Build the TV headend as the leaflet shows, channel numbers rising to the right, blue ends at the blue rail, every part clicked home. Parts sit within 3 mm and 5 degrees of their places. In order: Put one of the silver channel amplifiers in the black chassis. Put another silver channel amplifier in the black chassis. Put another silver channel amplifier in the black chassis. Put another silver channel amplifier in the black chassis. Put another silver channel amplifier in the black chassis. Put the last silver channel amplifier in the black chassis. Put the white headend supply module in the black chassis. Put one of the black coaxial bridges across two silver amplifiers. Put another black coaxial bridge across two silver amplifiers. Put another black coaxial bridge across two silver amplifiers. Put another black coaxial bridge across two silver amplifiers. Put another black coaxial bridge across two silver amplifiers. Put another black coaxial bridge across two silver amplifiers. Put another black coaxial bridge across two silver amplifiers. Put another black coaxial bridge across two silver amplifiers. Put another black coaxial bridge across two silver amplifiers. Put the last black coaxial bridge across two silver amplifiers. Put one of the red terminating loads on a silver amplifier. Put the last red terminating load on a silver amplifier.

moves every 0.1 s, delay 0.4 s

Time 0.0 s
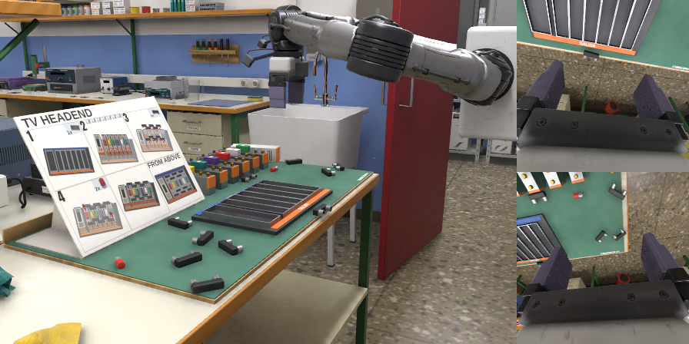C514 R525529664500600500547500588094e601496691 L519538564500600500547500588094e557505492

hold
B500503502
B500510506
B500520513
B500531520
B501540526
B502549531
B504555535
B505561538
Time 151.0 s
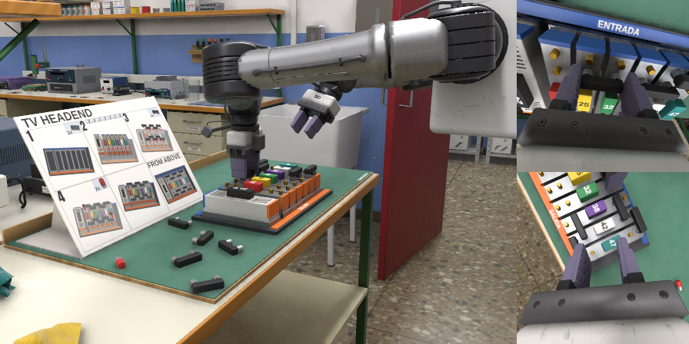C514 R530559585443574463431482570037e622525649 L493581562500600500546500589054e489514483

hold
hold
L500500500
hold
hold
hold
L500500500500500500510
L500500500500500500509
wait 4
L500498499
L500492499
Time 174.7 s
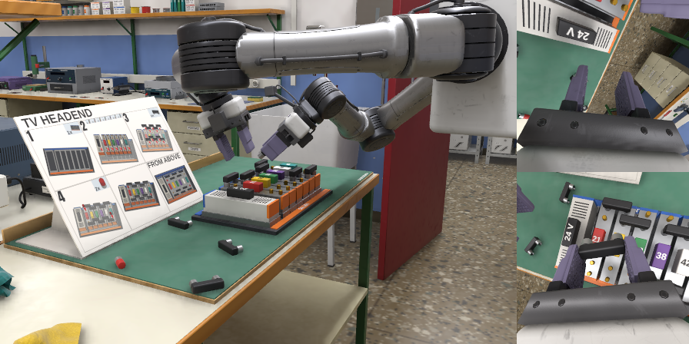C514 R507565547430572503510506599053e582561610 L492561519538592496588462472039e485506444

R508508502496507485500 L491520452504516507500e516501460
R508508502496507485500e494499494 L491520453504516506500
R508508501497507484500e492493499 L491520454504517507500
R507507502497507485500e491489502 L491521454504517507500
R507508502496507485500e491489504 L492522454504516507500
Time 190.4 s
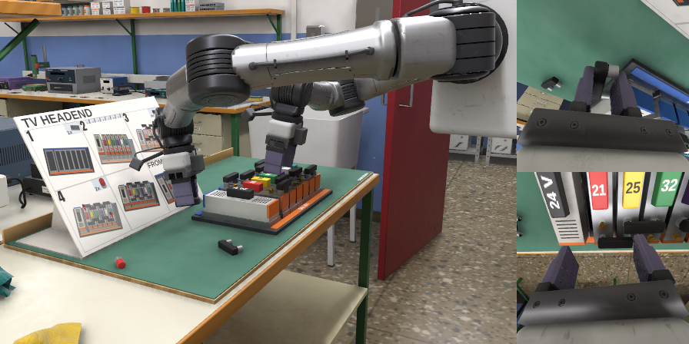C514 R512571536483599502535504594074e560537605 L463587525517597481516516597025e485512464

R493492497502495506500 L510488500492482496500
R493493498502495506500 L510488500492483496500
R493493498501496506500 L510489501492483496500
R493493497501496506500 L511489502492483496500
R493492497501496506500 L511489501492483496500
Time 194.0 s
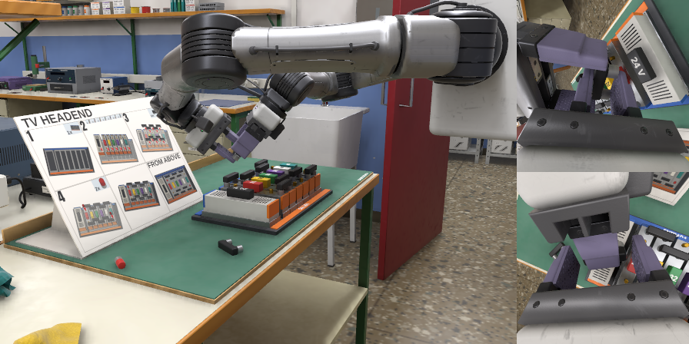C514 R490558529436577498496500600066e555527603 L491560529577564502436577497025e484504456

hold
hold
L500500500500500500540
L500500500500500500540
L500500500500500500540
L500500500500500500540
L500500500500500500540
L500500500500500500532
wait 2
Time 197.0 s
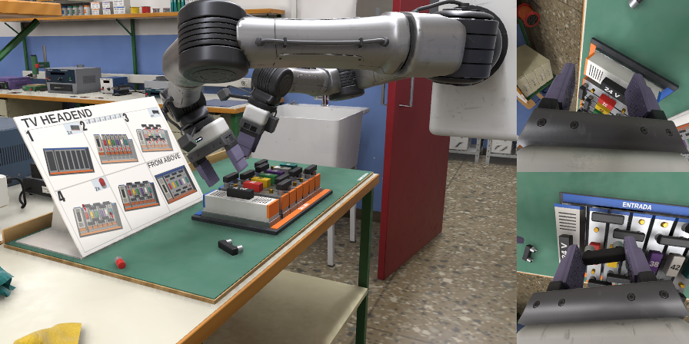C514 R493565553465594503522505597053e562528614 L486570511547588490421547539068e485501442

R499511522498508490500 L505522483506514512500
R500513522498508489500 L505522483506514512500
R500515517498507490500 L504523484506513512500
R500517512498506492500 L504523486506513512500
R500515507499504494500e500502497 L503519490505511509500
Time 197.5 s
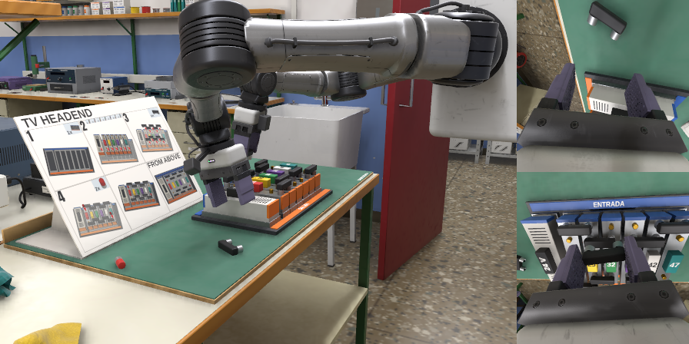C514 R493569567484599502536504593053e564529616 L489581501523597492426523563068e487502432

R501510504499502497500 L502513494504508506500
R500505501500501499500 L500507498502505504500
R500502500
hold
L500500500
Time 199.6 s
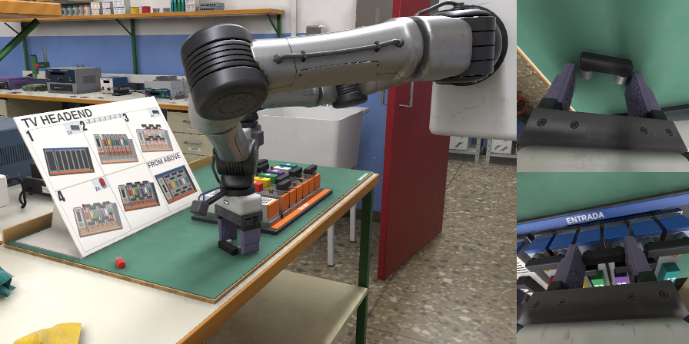C514 R493581574500600500546500589053e564533614 L491600493500600500442500581068e490510424

hold
hold
L500500500
hold
R498496500
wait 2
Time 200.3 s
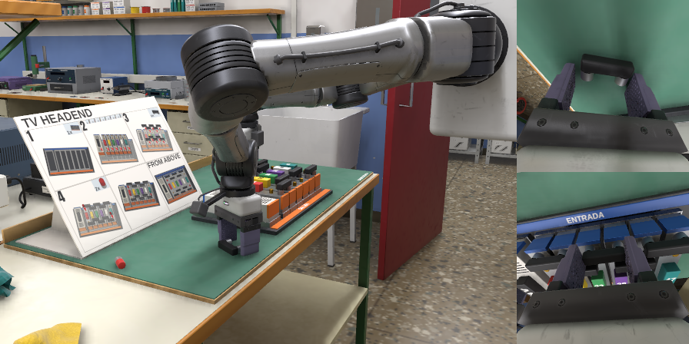C514 R493581574500600500546500589053e564533614 L491601493500600500442500581068e490510424

hold
R498496500500500500521 L499500500501500500476
hold
hold
hold
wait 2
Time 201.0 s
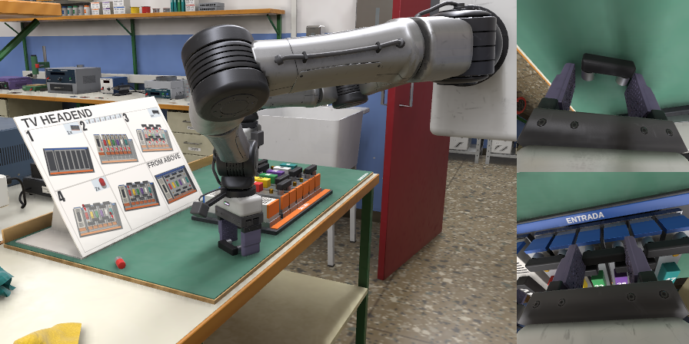C514 R493581574500600500546500589053e564533614 L492601493500600501442500581068e490511424

R502502500 L501500500
hold
R500499500 L499498501
R501495500500501500500 L500495500500501500500e499494503
R501491499498502500500 L500491501500503501500e499491501
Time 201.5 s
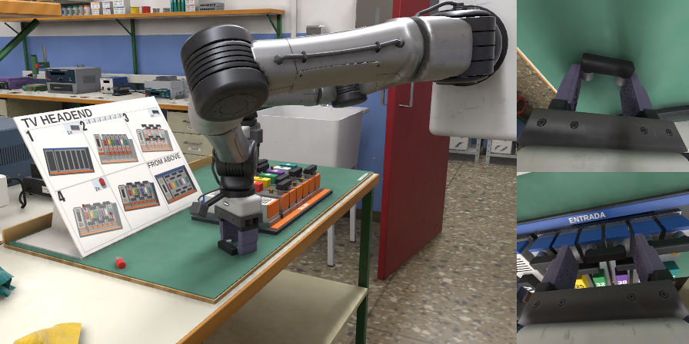C514 R492580574500600500546500589074e564532614 L491601493500600501442500581054e490511424

R501488498496504499500 L500487504501508502500
R502489497495506497500 L500485506502512503500
R503491495494508497500 L500485508503516504500
R503493494492509497500 L501487510503518504500
R503494495492509496500 L502488511503518504500
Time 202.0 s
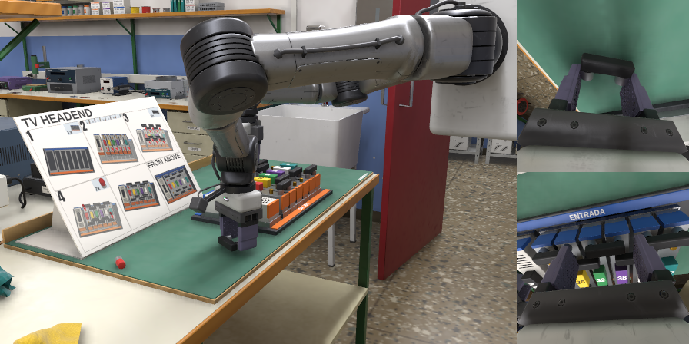C514 R492577574500600498548502588074e564532614 L491598493499600501444499583054e490508424

R503495495492509496500 L501488512503518505500
R503494494492509497500 L501488512503518505500
R503494494492509497500 L501489513503518504500e497492506
R503494494492509496500e502502502 L502490513503519504500e498491507
R503494495492509496500 L501490513503518504500
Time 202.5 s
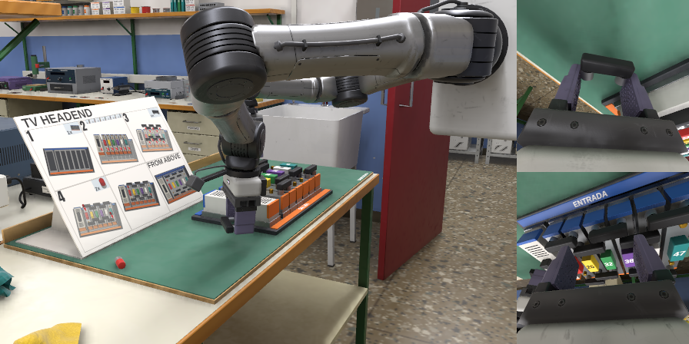C514 R494573571505599485561508579074e564532615 L492591498493599507473491596054e490505424

R503493495492509497500 L502490513503518504500
R503494494492509497500 L502489514503518505500
R503494494492508496500 L502490514503518505500
R503494494493508496500 L502490513503518504500
R502494494493509497500 L502490513503519504500e499492507
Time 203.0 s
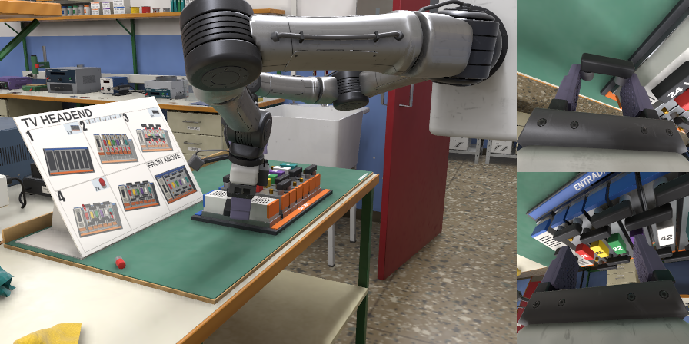C514 R496570568508595470574515565074e566534616 L492585505489598516508485599054e489501426

R502494493492509497500 L502490514503518504500e498489506
R503494494492509497500 L502491514503518504500
R503494494492509496500 L502491514503518505500
R503495494492509496500 L502491514503518505500
R502493494492509497500 L503490514503519504500
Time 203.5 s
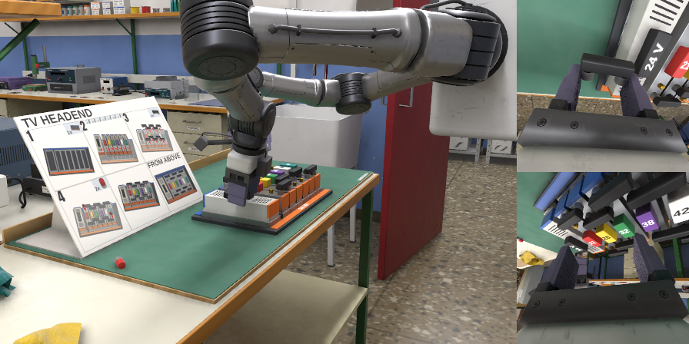C514 R497566565508589455585518550074e568537617 L493579513488596525542482589054e488498429

R502494494492509497500 L502490514503519504500
R502494494492509497500 L503491514503518504500
R502494493492509496500 L503491514503518505500e500490509
R502494494492509496500 L503491514503518504500e500494508
R502493494492509497500 L503491514503518504500e499502502
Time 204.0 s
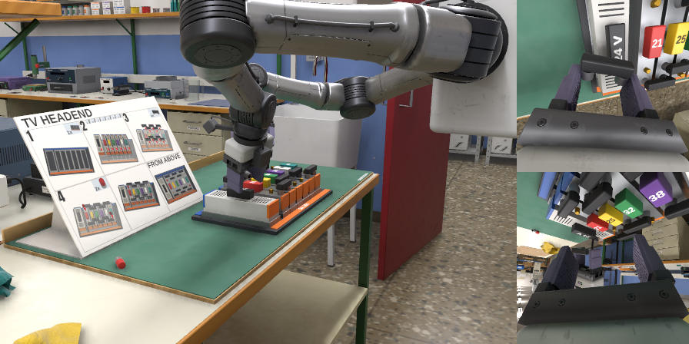C514 R499563561504581442593518532074e571540617 L494574520490593534571482568054e488494432

R501492494492509497500 L503491515503518504500e498503502
R502495494492509496500 L503493515503518504500e499498508
R502495493492509496500 L503492515503518505500
R502494493492509497500 L503492514503519505500
R501494493492509497500 L503492514503519504500
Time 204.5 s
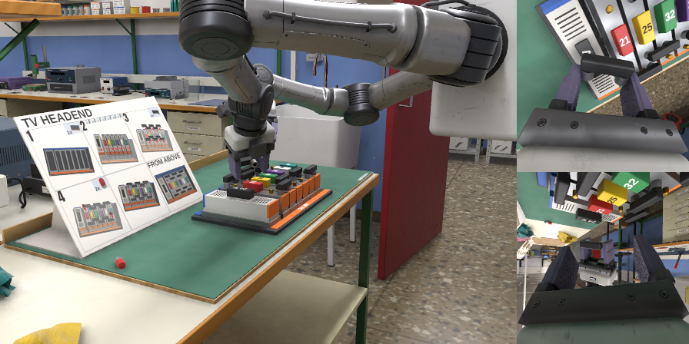C514 R500559558498571430598515513074e575545618 L496570528496591542591486539054e487491436

R501495493492509497500 L503493515503518504500
R501496493492509497500 L503494515503518504500
R501497493492509496500 L503496514503517504500
R500498492492508496500 L503497512503515504500
R499500491494506498500 L502499509502510503500
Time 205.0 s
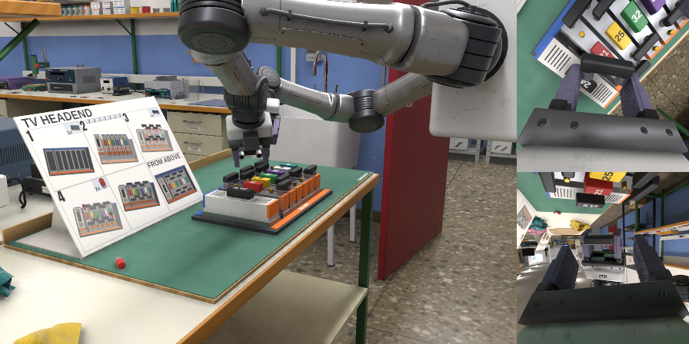C514 R500556554490561421599509494074e578550619 L498565536504588547600493505054e487490440

R498503490496505499500 L502500505501506501500e499500505
R497505489498503499500 Le500497504
R497505489
R498505492
R499503495
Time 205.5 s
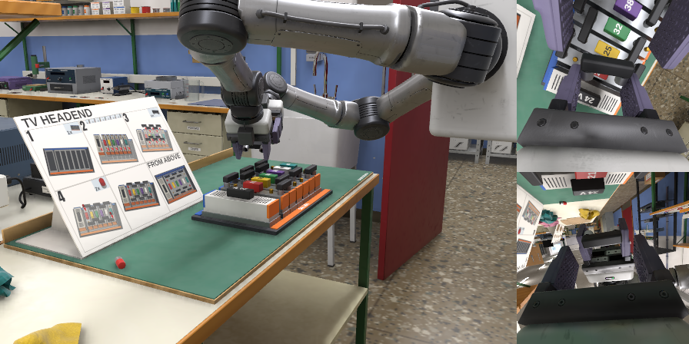C514 R501555550482551416598501479074e582555618 L499564542511587549598500479054e486490445

hold
R500500500
hold
hold
hold
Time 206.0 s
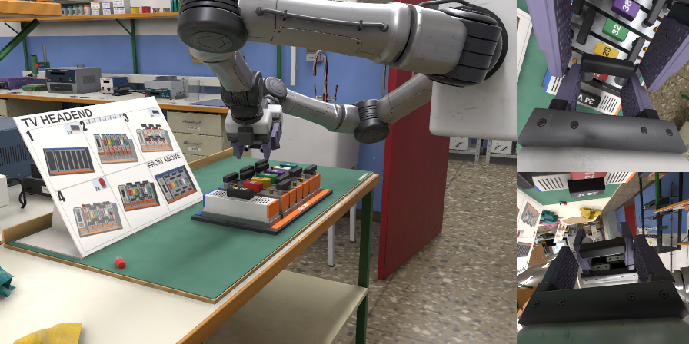C514 R500558546481550416598500478074e581557615 L499564542511587549598500478054e486489446

hold
R501501500
R501502500
hold
hold
hold
R500500500500500500469
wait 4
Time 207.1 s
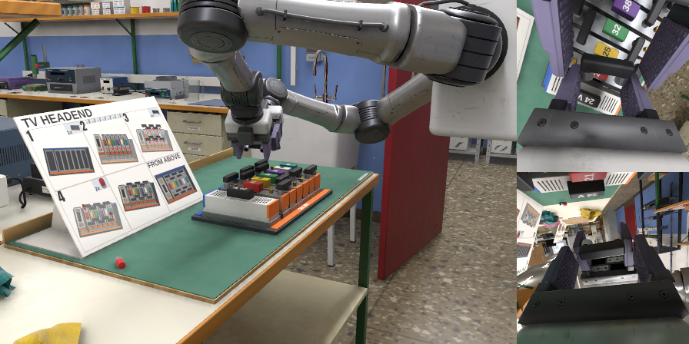C514 R500558546481550416598500478074e582557615 L499564542511587549598500478054e486489446

hold
hold
hold
hold
hold
L500500500500500501512
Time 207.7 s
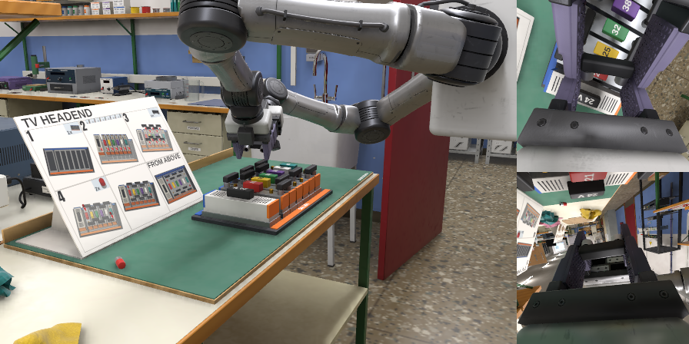C514 R500558546481550416598500478054e582557615 L499564542511587549598500478054e486489446

hold
hold
hold
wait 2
L499498499
R500502501 L499494497
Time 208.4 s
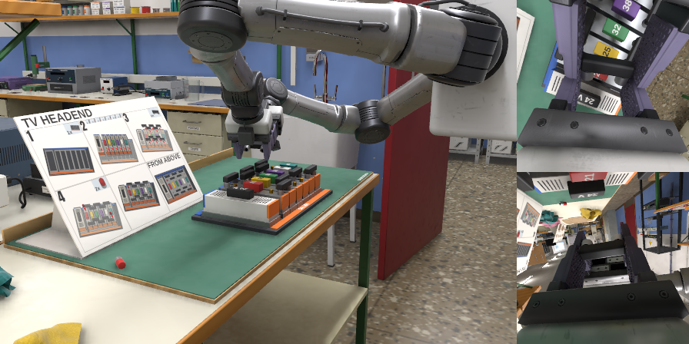C514 R500558546481550416598501478053e582557615 L499564542511587549598500478058e486489446

R501504503 L497490493
R502507504501498501500 L493486487499499499500
R505507504504495502500 L488488481498497499500
R508507504507492503500 L481496477496495500500
R511506504510489504500 L476505475494493500500
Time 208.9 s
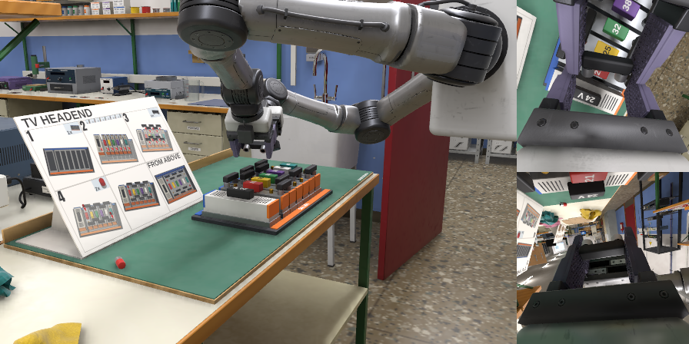C514 R500559546481550416598500478053e582557615 L499562542511587549598500478066e486489445

R513505504512487505500 L474510475494492499500e503501484
R514503504513486505500 L473513474494492499500e503502486
R515503503513485505500 L473513474494492499500e503502486
R515504503512485505500 L473513474494492499500
R514503503512485505500 L473513475493492500500
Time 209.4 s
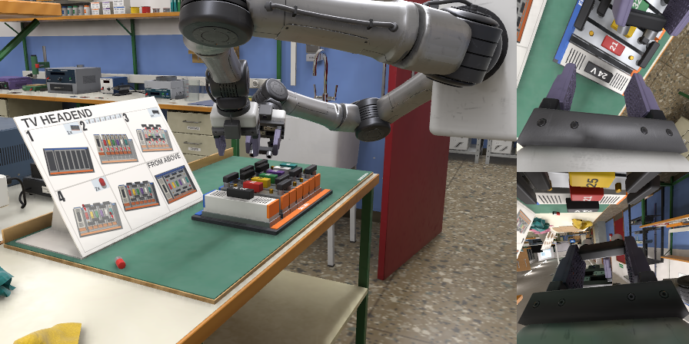C514 R504562548489559420599507492053e582556617 L490560530508590544599498487066e488487435

R514503504513486506500 L473515475493492500500e502512487
R513504504513486506500 L473514476494492499500e502515487
R514505503512486505500 L474515474494492499500e502510490
R513504503512486505500 L474514475494492500500
R513504504513485505500 L473514475493492500500
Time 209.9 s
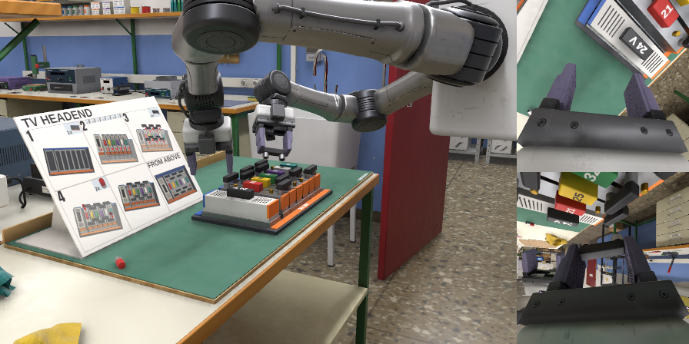C514 R511564550501574433597516519053e580550620 L477566517504594535600496500066e489489428

R513505504513485505500 L473514475493492499500
R512506503512486505500 L474514476494492499500
R512506503512486505500 L474515475494491500500e500514497
R511507504512486505500 L474516475494491500500e500513498
R510508504512486506500 L475516475494492500500
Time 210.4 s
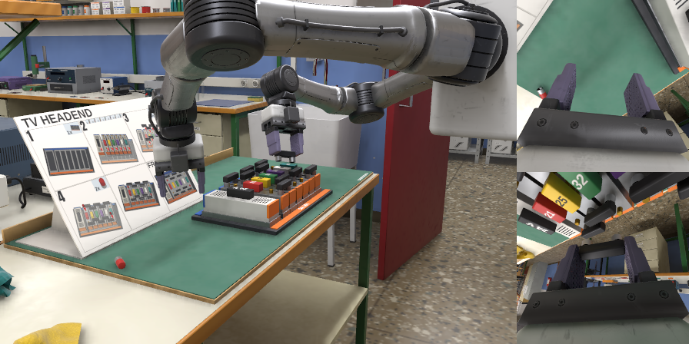C514 R518566552507588453586518548053e578544622 L463574504501597524599495516066e490495424

R508509503513486506500 L474516476494492500500
R507511503513486505500 L475517477493492499500
R505512503512486505500 L476518477493492499500
R503512503510487504500e495494499 L478518479494492500500
R502511502508490503500 L482517482495494500500
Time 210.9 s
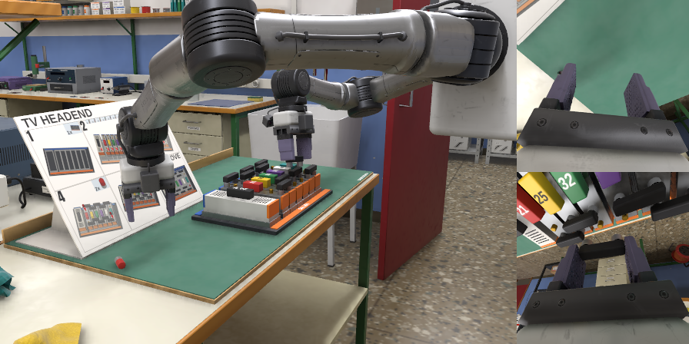C514 R525571554506598479566512574053e577540623 L447583489499599512594497533066e490500423

R501508501505495502500 L487514488496496500500
R500505500503498501500 L493508494498497500500
R500502500501499501500 L498503498
hold
L500500500
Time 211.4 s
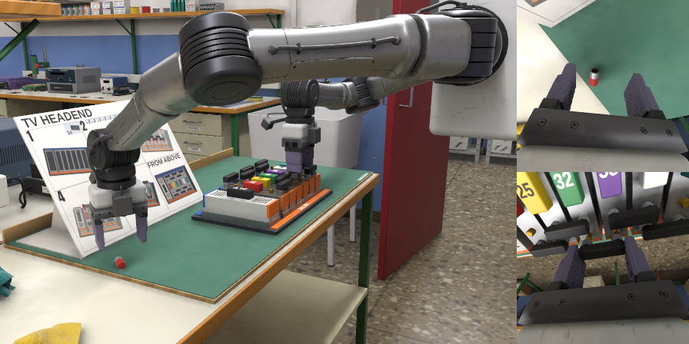C514 R527577556501600499548501588053e574538623 L436593478500600501589499545066e489506428

hold
R500501500 L500500500500500500462
R501503499500500499500 L500501500
R501505499 L500502501
R500506500500500499500 L499502501
R500508500 L499502500
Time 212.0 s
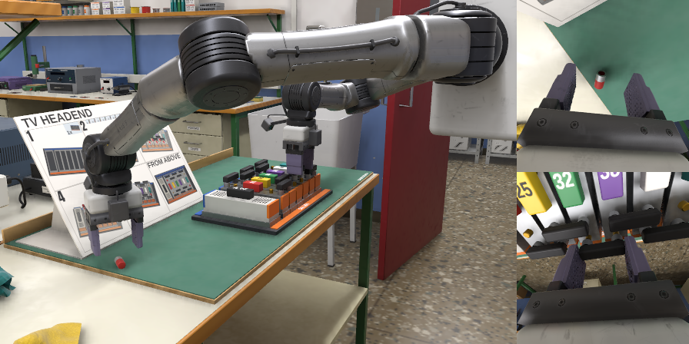C514 R527578556500600500547500588053e574538622 L435594477500600500588500547066e488508429

R500510500 L500502500
R500512500 L500503500
R500513500 L500503500
R500516500 L500503500
L499504499e499498504
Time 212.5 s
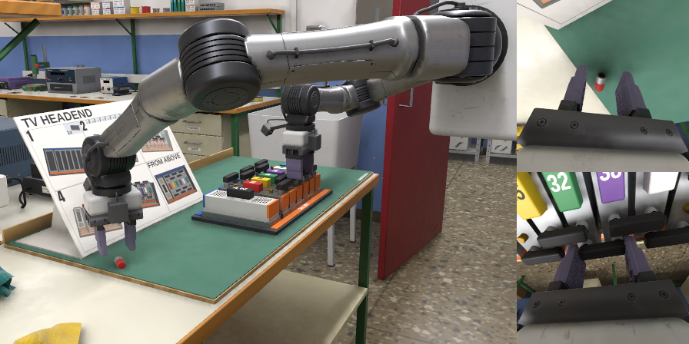C514 R527581556501600500547499588053e574539622 L435595477500600500588500547036e488508430

R500512500 L499507499e499500505
R500504500 L499511499e499506505
R500499500 L501513499e500509503
R500498500
hold
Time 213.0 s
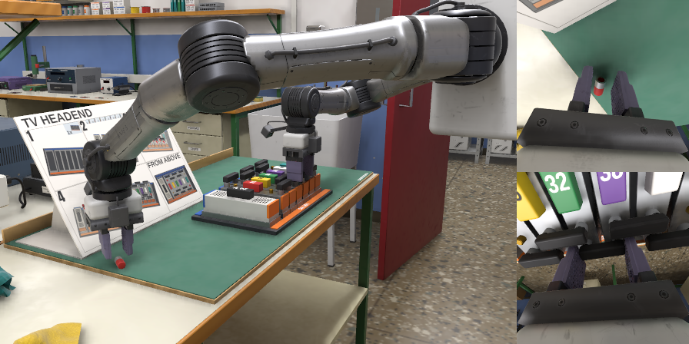C514 R527582556501600501547499588053e575540621 L434597477500600500588500547028e488509431

hold
hold
hold
hold
R500497500
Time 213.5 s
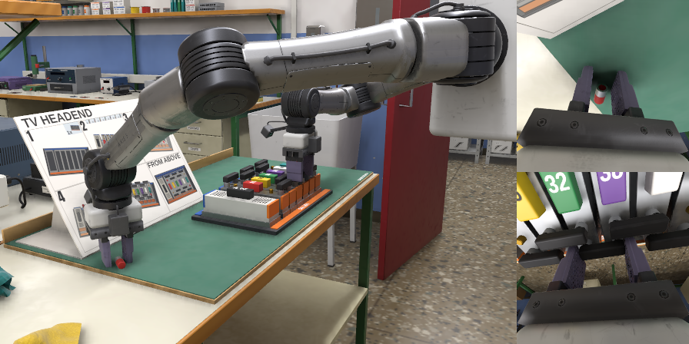C514 R527582556501600501547499588053e575540622 L434601477500600500588500547028e488511432

hold
R500496500
hold
hold
R500500500500500500500
hold
hold
hold
R500500500500500500510 L500500500500500500479
R500500500500500500509
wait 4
R500498500 L500499500
R500493500 L501495501
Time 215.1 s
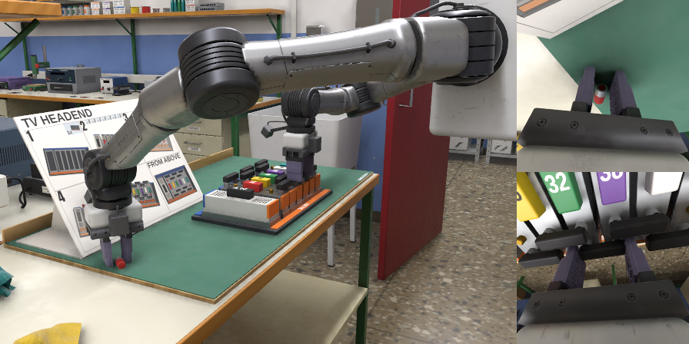C514 R527582556501600501547499588053e575540621 L435601477500600500588500547019e488511432

R499488500500499502500 L504489504499498499500
R497485499501498505500 L510481511498494498500
R495485498502496509500 L518476518497490496500
R492486497502495512500 L525474525497487494500
R492488497503494513500 L530476531496485493500e496483512
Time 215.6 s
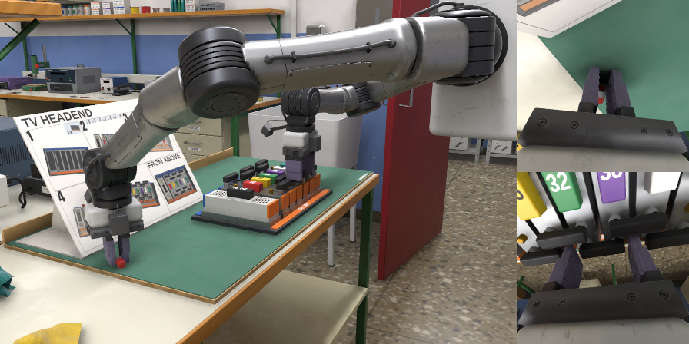C514 R527580556501600501547499588062e574540622 L435600477500600500588500547014e488511432

R492489496504493514500 L533478534496484492500e497484516
R491489496504493515500 L533479534496483492500e497487517
R491489496503494514500 L533481533496483492500e497490518
R491488496503494514500 L533480534496484493500e497488521
R490488496503493514500 L533481536496484493500e498489521
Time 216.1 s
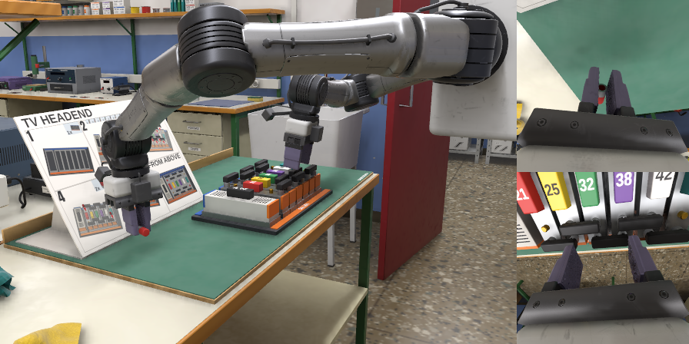C514 R524573554484599503540504592062e573536623 L445588488508600496577496563014e487503434

R490489496503493514500 L534482536496484492500e498493522
R491489495503493514500 L534483535496484492500e499492522
R491489495503494514500 L533483536496484493500
R490489496504494514500 L532483536496484493500
R490489496504494514500 L533484537496484493500
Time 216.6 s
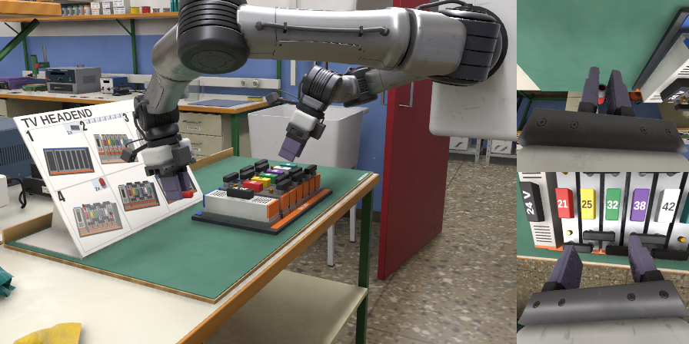C514 R519567552457590505526507596062e573533624 L463577506523597493554493584014e485496444

R490489495503493514500 L533485537496484493500e502493524
R490489495503493515500 L533485537496484492500e502495526
R489489496503494515500 L530486537497484493500e502498525
R488490495503494514500 L527489534497486494500e503498522
R488494495503494513500 L519494525498490495500e503498517
